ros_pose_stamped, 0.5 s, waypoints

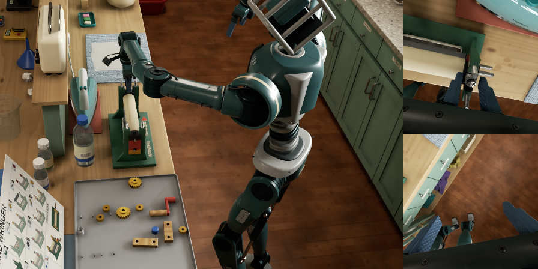R 356 -289 1193, 26 1 -96, 0 -100 -1, 110. L 591 127 1034, 0 -1 -100, 65 -76 1, 28. Base. Camera -415 1521 2286, 33 -68 -65, -86 -50 9
right_pose: {position: {x: 0.3565, y: -0.2885, z: 1.1929}, orientation: {x: -0.991, y: 0.000, z: -0.132, w: 0.005}}
right_gripper: {position: 0.1100}
left_pose: {position: {x: 0.5911, y: 0.1268, z: 1.0343}, orientation: {x: 0.938, y: 0.346, z: -0.001, w: 0.004}}
left_gripper: {position: 0.0284}
base: {forward: 0.0000, left: 0.0000, turn_left: 0.000}

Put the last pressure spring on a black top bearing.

right_pose: {position: {x: 0.3567, y: -0.2884, z: 1.1928}, orientation: {x: -0.991, y: 0.000, z: -0.132, w: 0.005}}
left_pose: {position: {x: 0.5878, y: 0.1337, z: 1.0819}, orientation: {x: 0.932, y: 0.363, z: -0.001, w: 0.004}}
left_gripper: {position: 0.0353}
base: {forward: -0.0002, left: -0.0001, turn_left: 0.000}
